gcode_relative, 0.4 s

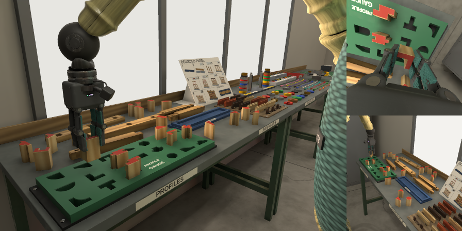R 708 92 121, 1 0 -100, 34 94 0, 35. Base. Camera 300 518 354, 37 -88 -29, -92 -39 1

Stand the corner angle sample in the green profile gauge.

G91 G1 X-11.2 Y3.3 Z-43.0 A0.0 B-0.1 C0.5 S25.3
